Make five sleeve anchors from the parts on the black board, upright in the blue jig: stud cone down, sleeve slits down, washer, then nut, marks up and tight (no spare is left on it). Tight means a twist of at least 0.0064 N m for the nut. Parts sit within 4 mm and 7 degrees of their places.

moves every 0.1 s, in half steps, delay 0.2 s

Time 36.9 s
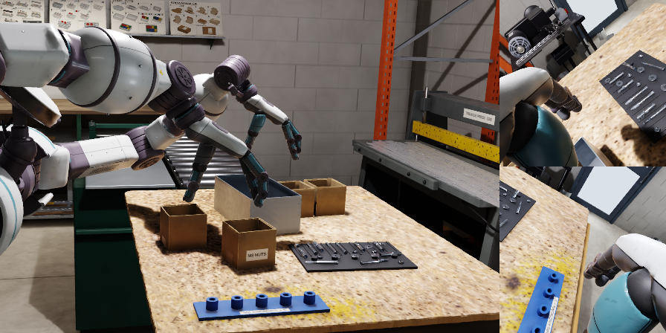C512 R488589584499600500600501505119t521486652i530630654m506630655e394514490 L517591715500600500400500494119t522514652i530370654m506370654e417602772

hold
R500496500 L500496500
R500484500e491480505 L500484500e510504490
R497470500e487460509 L497468500e516500485
R497456500e486448511 L497456500e516488482
R497446500e484446509 L497446500501500499500e516478482
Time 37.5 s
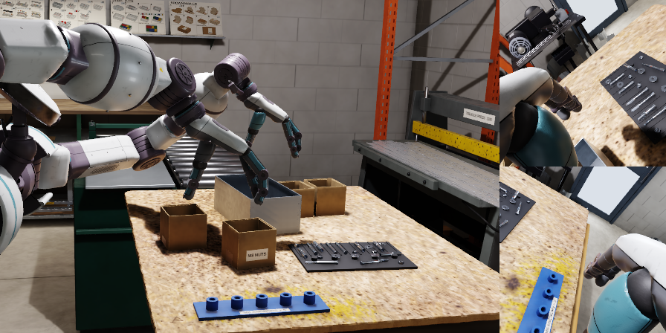C512 R488586584499600500600501505119t521486652i530630654m506630655e393510491 L517587715500600500400500494119t522514652i530370654m506370654e419602770

R500444500500500497500e484448509 L500444500e516472482
R500450500e488450508 L500450500e512470486
R500458500e491452508 L500456500500500500500e506468489
R500458500e493452507 L500456500e505466490
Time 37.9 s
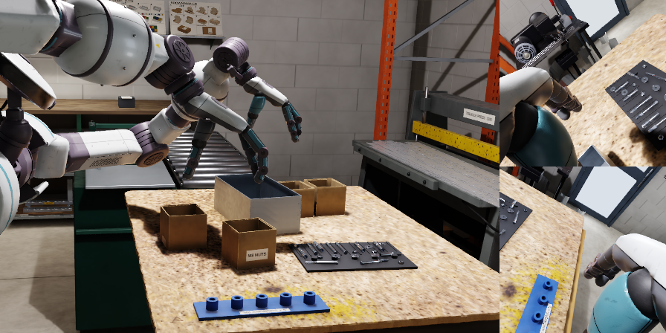C512 R488574584500600500600500505119t521486652i530630654m506630655e390499493 L517576716501600500400501494119t522514652i530370654m506370654e422597767

R499456501e493452507 L500458500e503466489
R497456500e491450508 L499456499e502464490
R499458499e491450508 L499458499e502464490
R500458500e493450507 L500456500e500464489
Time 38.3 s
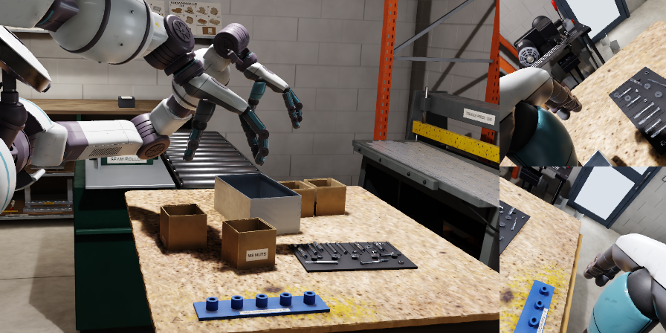C512 R488565584500600500600500505119t521486652i530630654m506630655e388489494 L517566716501600500400501494119t522514652i530370654m506370654e423589764

R500456500e493448507 L500456500e500464489
R501456499e493446510 L500458500e499464487
R503462500e494446511 L501464499e498466486
R501474501e501448513 L503476500e493472487
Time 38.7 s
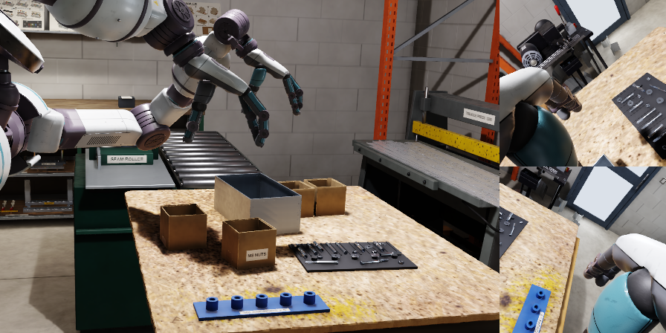C512 R488556584500600500600500505119t521486652i530630654m506630655e386478496 L517557715501600500400501494119t522514652i530370654m506370654e423581762

R503490500500500503500e504462510 L504494502501500501500e496488487
R506504500e505484506 L504506502e502504490
Re506502500 L504512499500500503500
hold
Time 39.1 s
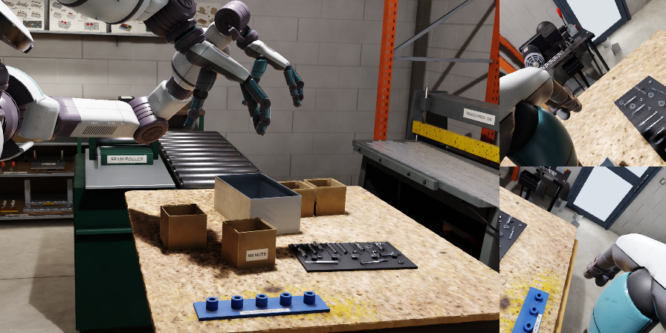C512 R488553584499600500600501505119t521486652i530630654m506630655e387470498 L517555716500600500400500494119t522514652i530370654m506370654e422579759

hold
hold
hold
B502503500
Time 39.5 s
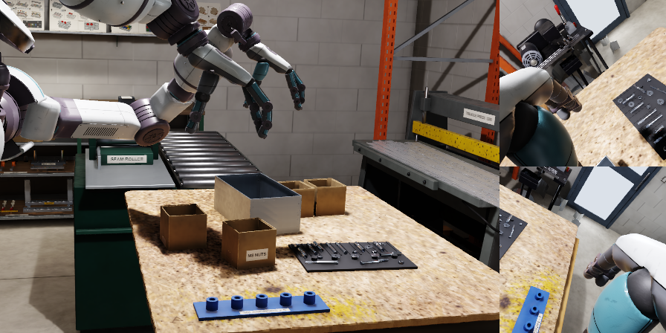C512 R489553584499600500600501505119t521486652i530630654m506630655e387470498 L517555715500600500400500494119t522514652i530370654m506370654e422579759

B506508499
B510513498
B513518498
B516522498
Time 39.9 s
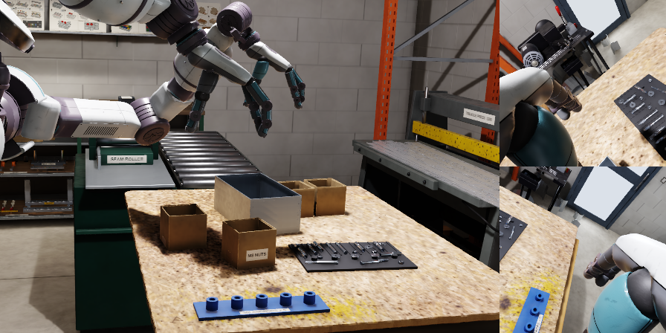C512 R489553585499600501600501505119t521486652i530630654m506630655e388470499 L518554716500600500400500494119t522514652i530370654m506370654e423579760

B518526497
B521529496
B523531496
B525534496
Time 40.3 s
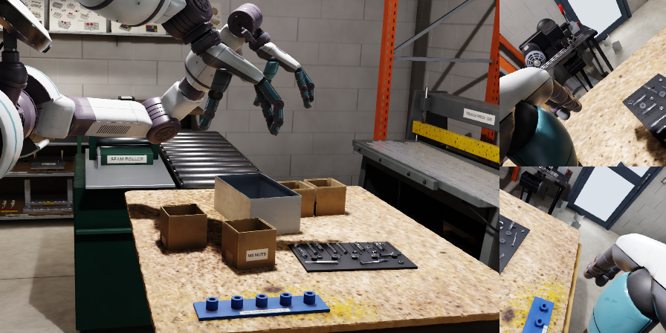C512 R497553596499600500600501504119t521486652i530630654m506630655e395470511 L527554727500600500400500495119t522514652i530370654m506370654e433579772

B526536496
B527537496
R500500503 B528538496
B528538495
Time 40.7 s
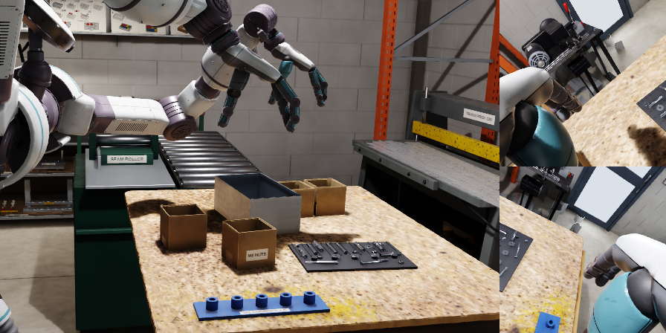C512 R507553610499600500600501503119t521486652i530630654m506630655e404470526 L539555740500600500400500497119t522514652i530370654m506370654e445579786

B528538495
B527537496
B525535496
B524533496
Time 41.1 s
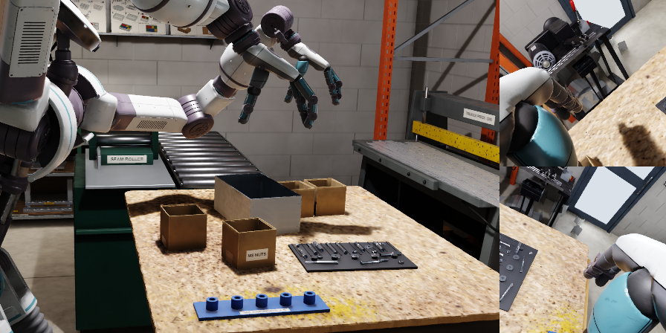C512 R518553624499600500600501501119t521486652i530630654m506630655e414470542 L552554755500600500400500498119t522514652i530370654m506370654e458579801

B522530496
B520527497
B517523498
B514519498
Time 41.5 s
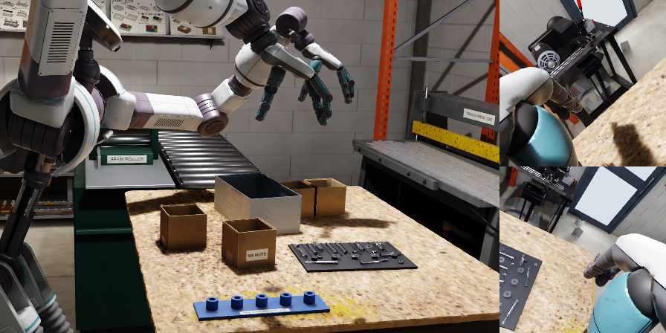C512 R527553636499600500600501500119t521486652i530630654m506630655e422470555 L562555766500600500400500499119t522514652i530370654m506370654e469579814

B510515498
B507510499
B504505499
hold
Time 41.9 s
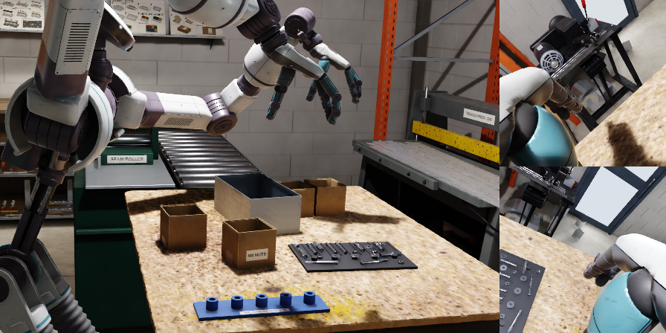C512 R532553642499600500600501500119t521486652i530630654m506630655e426470561 L567555772500600500400500500119t522514652i530370654m506370654e475579820

hold
hold
hold
hold
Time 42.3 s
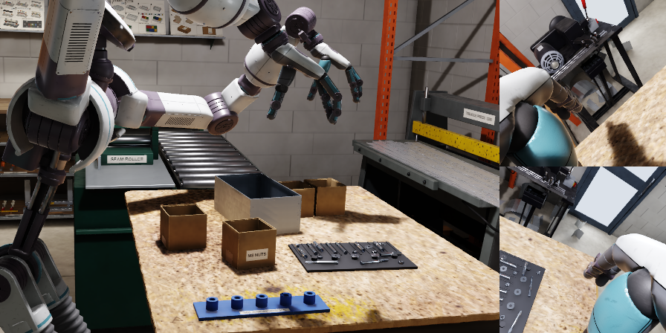C512 R532553641499600500600501500119t521486652i530630654m506630655e426470561 L567554771500600500400500500119t522514652i530370654m506370654e475579820

hold
hold
hold
hold
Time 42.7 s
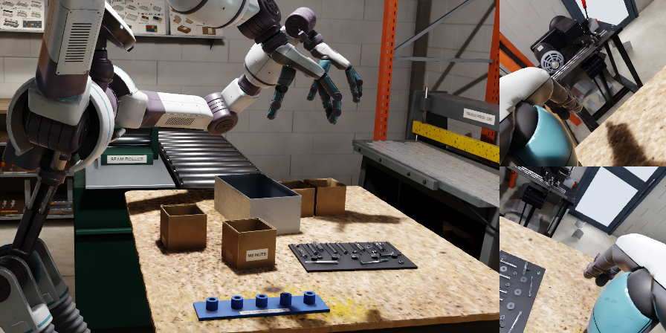C512 R532553642499600500600501500119t521486652i530630654m506630655e426470561 L568555772500600500400500500119t522514652i530370654m506370654e475579820

Rm500499500
Ri497500500m500482500
Ri494500500m500450485
Ri493500499m502434457
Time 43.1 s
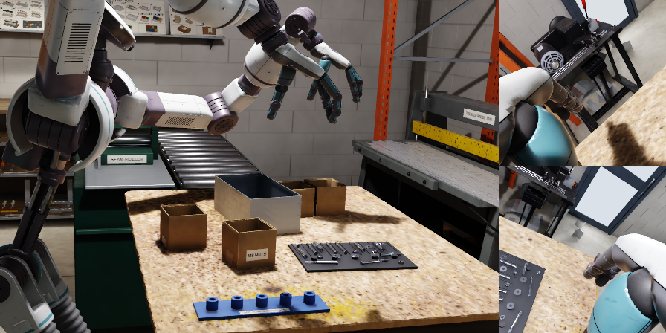C512 R532553641499600500600501500119t521486652i529630654m506625655e426470561 L567554771500600500400500500119t522514652i530370654m506370654e475579820

Ri495500499m503448443
Rm503476457
hold
Rm500499494
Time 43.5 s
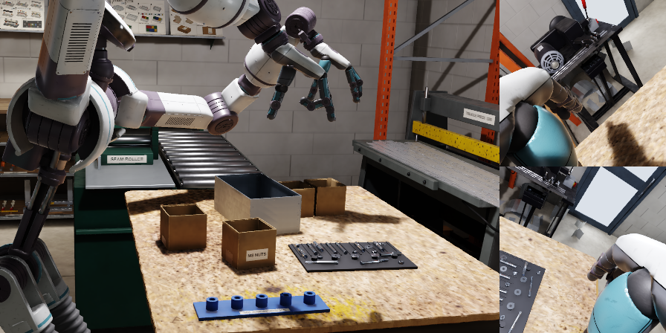C512 R532553642499600500600501500086t521486652i522629653m508555599e426470561 L568554771500600500400500500119t522514652i530370654m506370654e475579820

hold
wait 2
Li499500500m500506500
Li496500500m500535495
Li494500499m501565470
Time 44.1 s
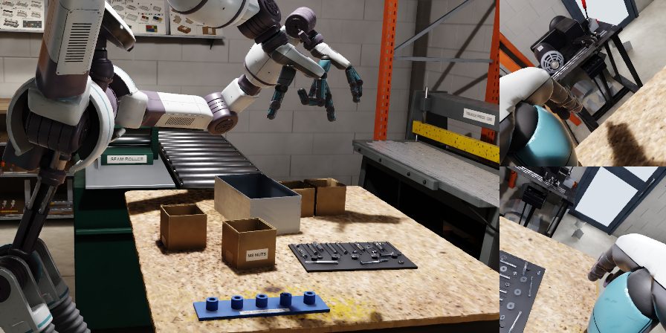C512 R532553642499600500600501500085t521486652i522629653m508554593e426470561 L568554771500600500400500500119t522514652i530370654m506370654e475579820

Li493500499m502562449
Lm503535448
Lm502511469
hold
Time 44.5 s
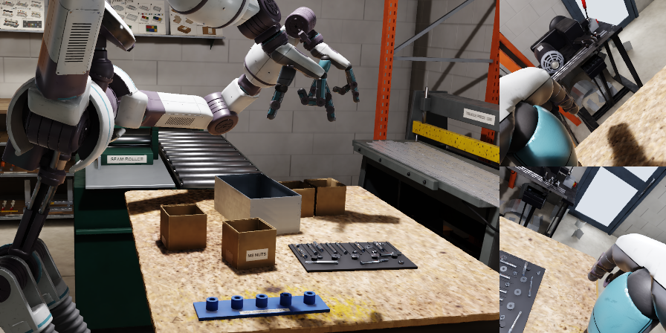C512 R532553642499600500600501500085t521486652i522629653m508554593e426470561 L568554771500600500400500500087t522514652i522371653m508443605e475579820

Lm500501496
hold
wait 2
R500500497
R500498492501502499500
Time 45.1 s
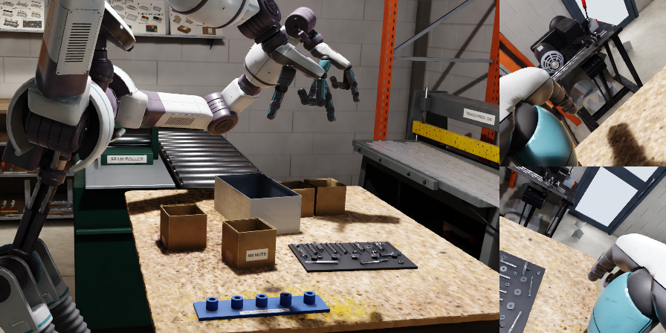C512 R532553642499600500600501500085t521486652i522629653m508554593e426470561 L568554771500600500400500500086t522514652i521370653m508445593e475579820

R502494484
R503492480503502497500
R505490473504502496500e482506484
R504490466504504496500
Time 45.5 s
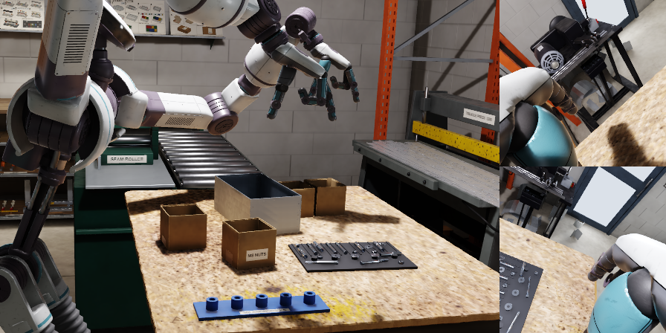C512 R532552639500600502600500499085t521486652i522629653m508554593e424472559 L568554771500600500400500500086t522514652i521370653m508445593e475579820

R504488461504506496500
R504488458506506495500e474514472
R506486451507506493500e467516471
R505486446507506493500e464520468
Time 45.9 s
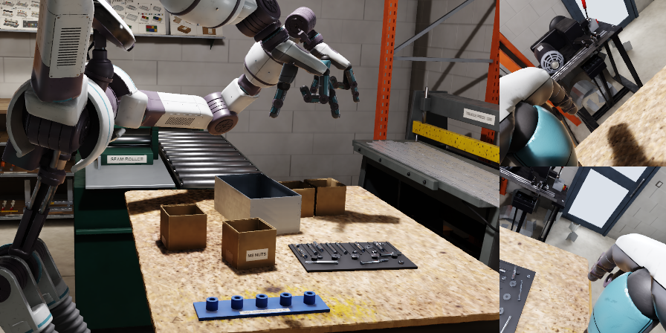C512 R533550631504600505600497495085t521486652i522629653m508554593e419474554 L568554772500600500400500500086t522514652i521370653m508445593e475579820

R503490442507506493500e466526464
R503488439509506492500e463528461
R501490436509506492500e460532458
R501494434510506493500e459538456
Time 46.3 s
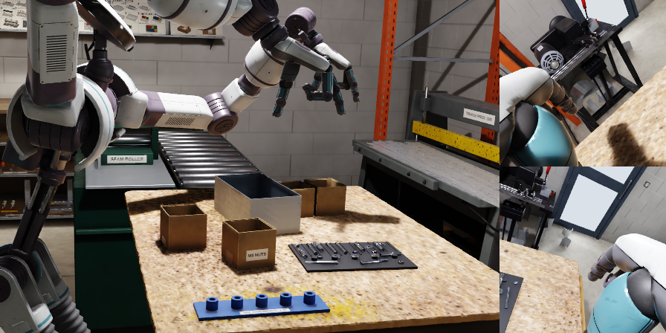C512 R534547619509599511599492490085t521486652i522629653m508554593e411479546 L568554771500600500400500500086t522514652i521370653m508445593e475579820

R501496434512508492500e459544456
R499498432513508491500e458548455
R498502433513506491500e458552455
R498506433513504491500e460558455
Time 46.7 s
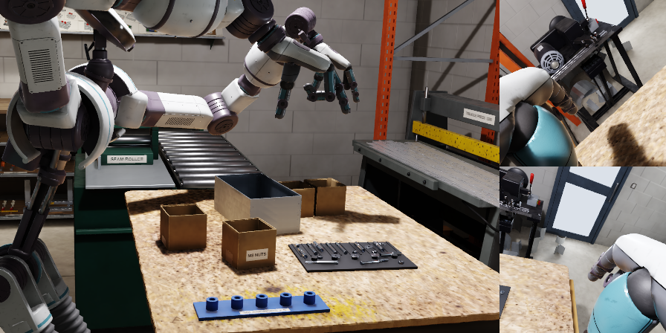C512 R535546606516597519598487484085t521486652i522629653m508554593e403489536 L568555771500600500400500500086t522514652i521370653m508445593e475579820

R498512436514504492500e466564455
R500516442516504491500e467568457
R500522448516504491500e472574458
R500528453516502491500e476580460
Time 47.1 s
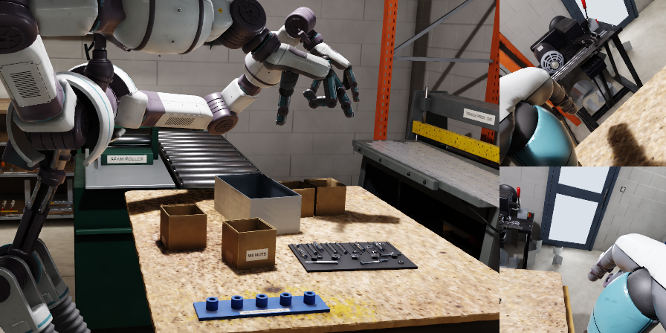C512 R535547594522593528597483480085t521486652i522629653m508554593e396499529 L567554771500600500400500500086t522514652i521370653m508445593e475579820

R503528462516502491500
R504534469517500492500
R506540478517498492500
R510544485517498492500e500596470
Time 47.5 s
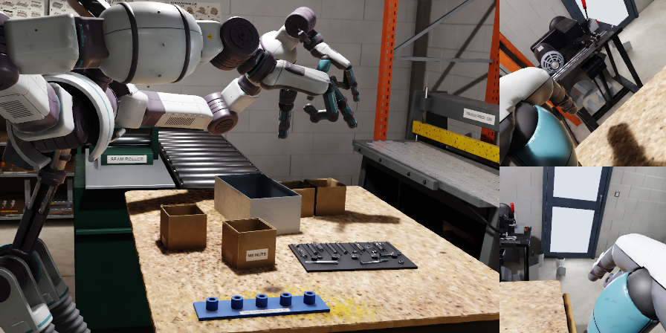C512 R535552585529587539595479476085t521486652i522629653m508554593e391516520 L567554771500600500400500500086t522514652i521370653m508445593e475579820

R514546495517496492500e506596475
R517548506516494493500e516598479
R518548516513494493500e525594485
R516548520510494496500e526586490
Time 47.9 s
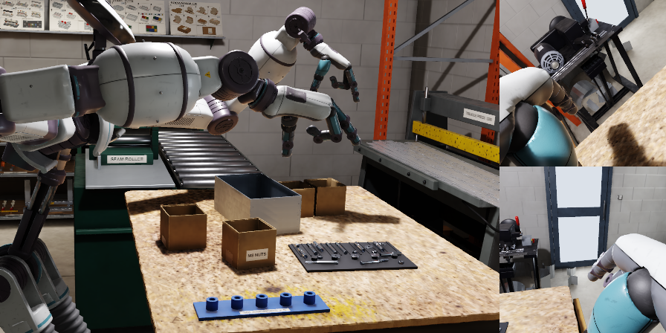C512 R537561583533580551594476476085t521486652i522629653m508554593e391536513 L567554771500600500400500500086t522514652i521370653m508445593e475579820

R514544515503494500500e524568494
R510542507497496506500e527554497
R507540507494496508500
R508536512493496507500
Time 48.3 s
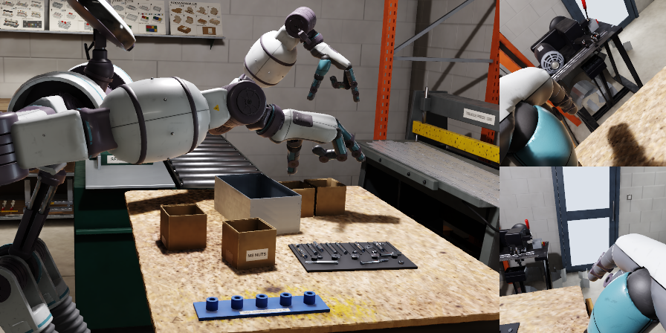C512 R541572587531577556595477479085t521486652i522629653m508554593e397556511 L568554771500600500400500500086t522514652i521370653m508445593e475579820

R511538514491494505500e535538503
R512536519491492505500e532534502
R512532524490492507500e541530506
R510534529490492507500e542528507
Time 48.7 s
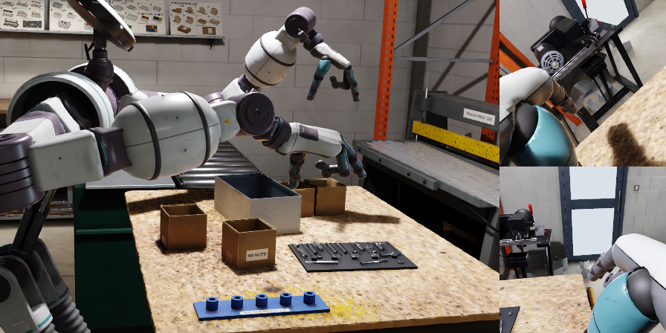C512 R542580590525581553597480485085t521486652i522629653m508554593e403564511 L568554771500600500400500500086t522514652i521370653m508445593e475579820

R512528530489492505500e544522508
R510528531489490505500e545520510
R510522534489490505500e545514510
R510524534489490505500e546512511
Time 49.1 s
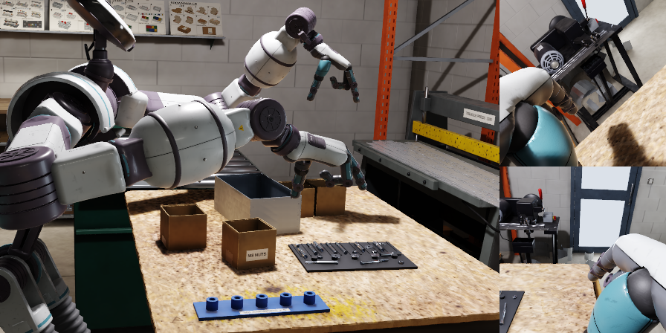C512 R545586596518586548598483493085t521486652i522629653m508554593e412570513 L568554771500600500400500500086t522514652i521370653m508445593e475578820

R510518534486488505500e546508511
R510516534486488505500e548506513
R510514534486490502500e545500513
R509514533486490502500e543496514
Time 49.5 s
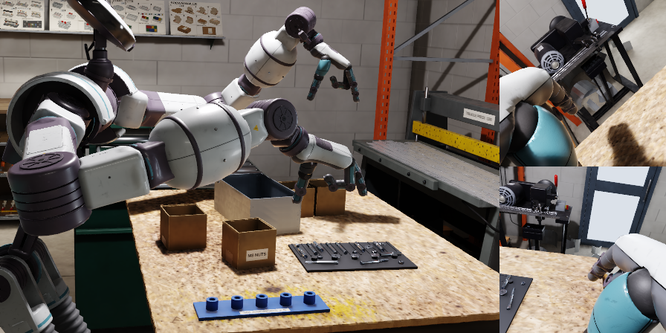C512 R546591603511591541599487503085t521486652i522629653m508554593e422572515 L568554771500600500400500500086t522514652i521370653m508445593e475579820

R509510533484490504500e542494513
R507508531484490504500e543490514
R506508530486490502500e541490514
R506504527486490502500e538488514
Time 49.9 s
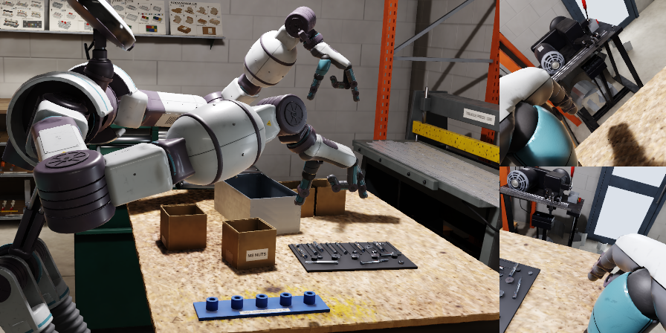C512 R548594609506595531599490511085t521486652i522629653m508554593e432570518 L567554771500600500400500500086t522514652i521370653m508445593e475579820

R506502524486492502500e535486514
R506502521484492501500e536484515
R504502519484492501500e532484514
R504502519486492502500e528484512
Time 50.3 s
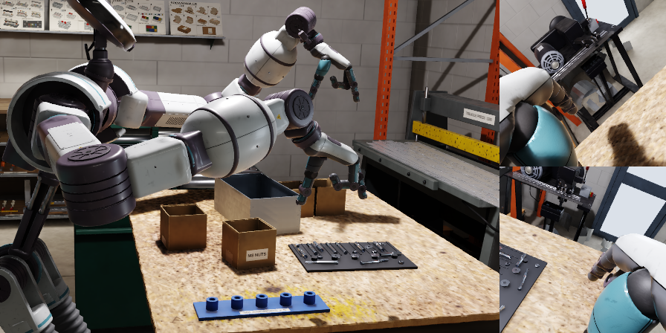C512 R549595614503598521598493519085t521486652i522629653m508554593e439567521 L568554771500600500400500500086t522514652i521370653m508445593e475579820

R504498516487494501500e525482512
R504498513487494501500e525482512
R504500513490494501500e520484509
R504496510490496501500e517484509
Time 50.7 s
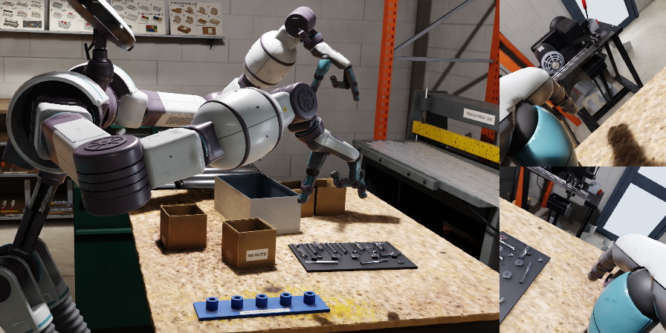C512 R550595617501599511597496524085t521486652i522629653m508554593e445564523 L568555771500600500400500500086t522514652i521370653m508445593e475579820

R503498509490496501500e517486509
R501500507492496500500e517490509
R503500506492498500500
R503494506494498500500e512490507
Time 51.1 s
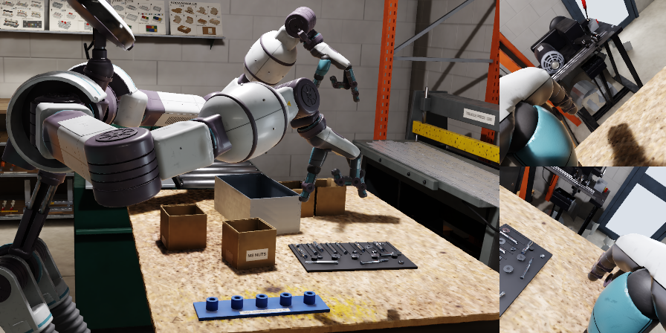C512 R550595619500600505596499528085t521486652i522629653m508554593e448561525 L567555771500600500400500500086t522514652i521370653m508445593e475579820

R501498504494498500500e507486504
R500500503
R500498503497498500500
hold
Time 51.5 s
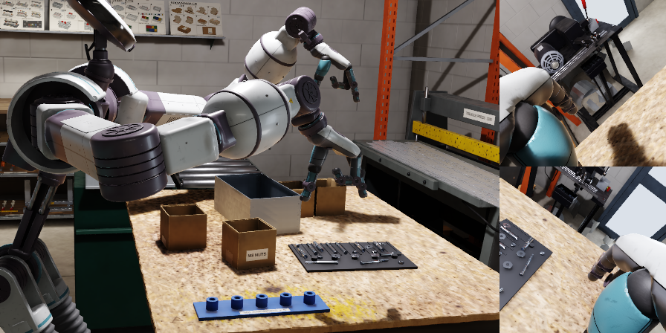C512 R551594619500600501596499529085t521486652i522629653m508554593e450559526 L568554771500600500400500500086t522514652i521370653m508445593e475579820

hold
hold
hold
hold
hold
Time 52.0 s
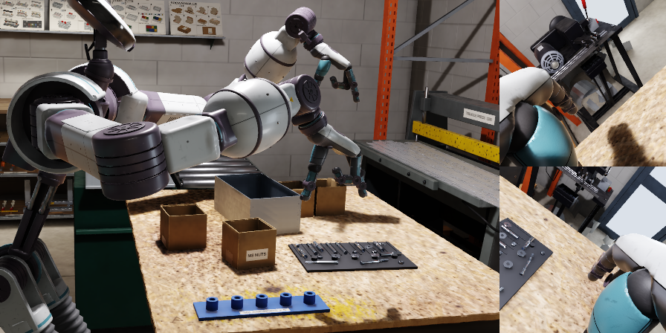C512 R551594620500600500596500529085t521486652i522629653m508554593e451559527 L567554771500600500400500500086t522514652i521370653m508445593e475579820

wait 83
R491502481500504500500 L502512479500490500500t500498501i500509502e496486507
R481504460500508500500 L507528455500478500500t500494501i500513502e495472510
R471506437500512500500 L508542430500466500500t500491501i500514501e507472496
R464508418500516500500 L510552411500456500500t500489501i500512500e522470482
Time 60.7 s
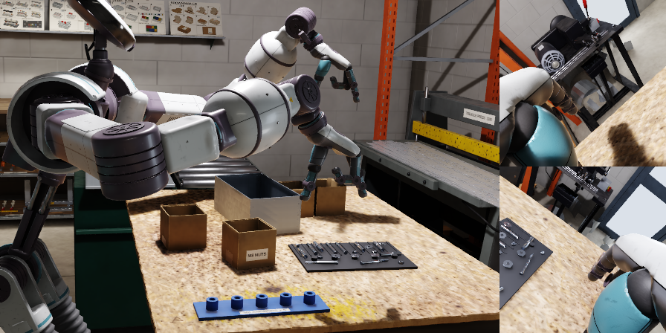C512 R550595617500600500596500528085t521486652i522629653m508554593e447559525 L568556769500600500400500495082t522513652i521376654m508445593e475576821

R460510408501518501500 L513558400500452500500t500489501i500510500e531454474
R459514404501520501500 L516564397500450500500i500510498e538438464
R460508408500520500500 L516562397501448499500t500496499i501510492e545428452
R460510414500518500500 L515564399501448499500t500494499i502510486e551426438
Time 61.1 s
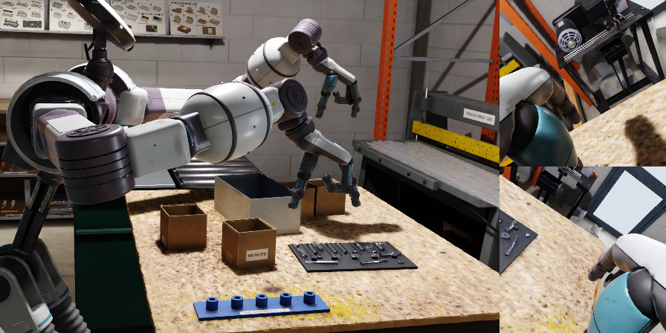C512 R542597600500600500599500516085t521486652i522629653m508554593e430560517 L570568750499600500407499463060t522499654i522392654m508445593e481566816

R466510425499514501500 L513564400500448500500t500491500i503509484e555426424
R472506438499512501500 L515560399500448500500t500492498i502509489e555424410
R479504454500510500500 L516564397500448500500t500491492i501509495e556422393
R485506467500508500500 L516566397500448500500t502489484i501510499e553426381
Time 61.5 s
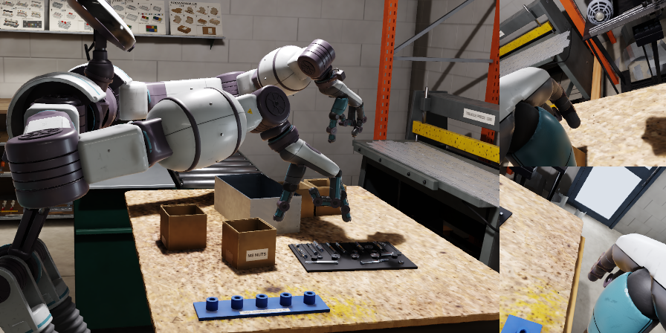C512 R534598583500600500600500504085t521486652i522629653m508554593e415560513 L573581729500600500428500431045t522491653i524407638m508445593e492551800

R494504481 L515562399500448500500t502489482i501510500e548430370
L515562399500448500500t501490488i500505500e543438358
L516560397501448499500t500491495i500504500e535442344
L515564399500448500500t500491499i500502500e529462338
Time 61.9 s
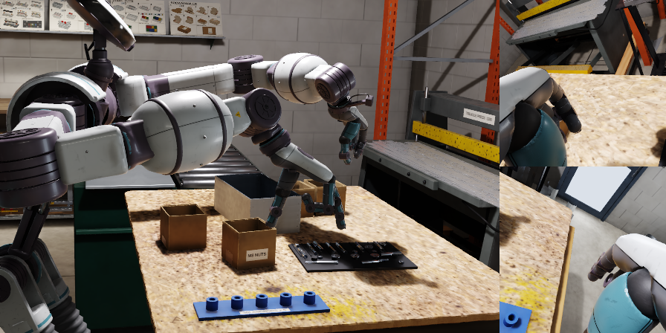C512 R531599577500600500600500499085t521486652i522629653m508554593e411560512 L576596707499600500459500409024t524477636i526419635m508445593e502536772

R500498500 L515558399500448500500e526504344
L515562399500450500500i500501500e523542349
L516568400501450499500t500497499e515564352
L516570403500452497500t500497500e510598362
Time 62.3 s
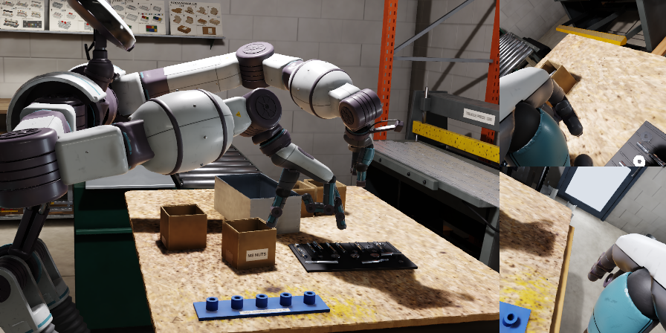C512 R531599577500600500600500499085t521486652i522629653m508554593e411560512 L579609685499600500497500400014t524467634i526421635m508446593e508536739

L513578411499458499500t500496500e503614371
L511582424500464500500t500500499i500502499e486600371
L506580445501474499500t501498498i501504498m500500498
L503572462500484497500t500498500i500499500m500500501
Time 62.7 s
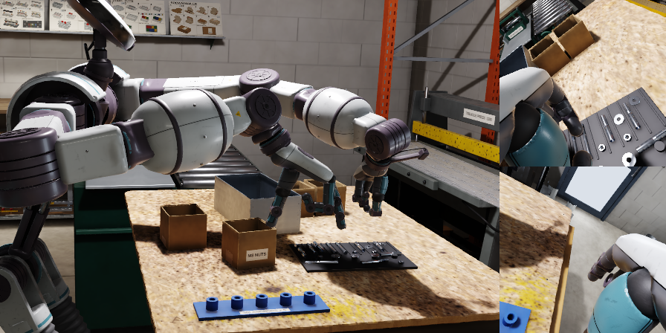C512 R532599577500600500600500499085t521486652i522629653m508554593e411560512 L583624665499600499531500405010t524463634i526422635m508446593e508557709

L503558483500492497500t500499500i500501500m500500501
L503544497t500501501i500498501
L503524503t500500501e499522501
Lt500499500
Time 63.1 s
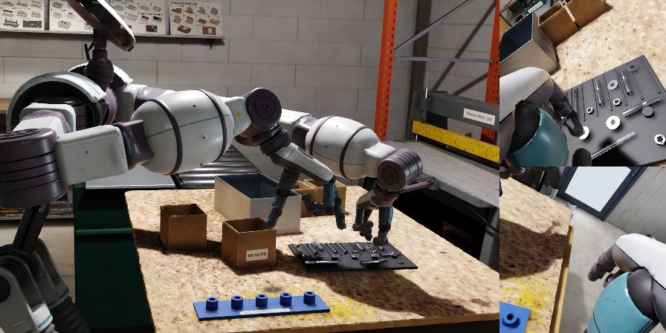C512 R531599577500600500600500499085t521486652i522629653m508554593e411560512 L583638658499600500541500409008t524462633i526423635m508446593e504568697

L500502500t500499500
hold
hold
hold
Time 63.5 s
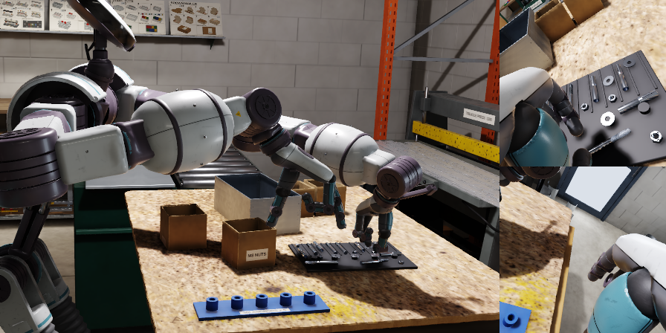C512 R532599577500600500600500499085t521486652i522629653m508554593e411560512 L583640659500600500541500409008t524462633i527422635m508446593e504569698

hold
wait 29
L503512506
L504522513
L505534517499498501500
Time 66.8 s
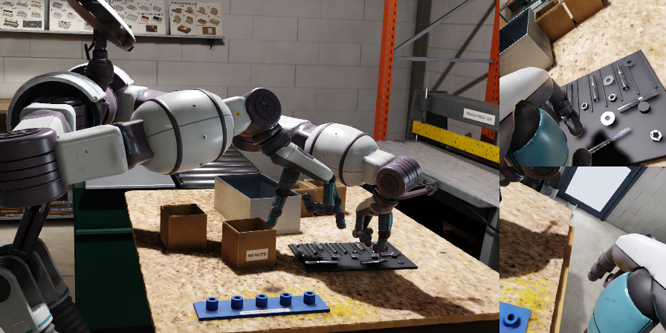C512 R531599577500600500600500499085t521486652i522629653m508554593e411560512 L583640659500600500541500409008t524462633i527422635m508446593e504570698

L507534516
L504536510
L503530506
L501520501
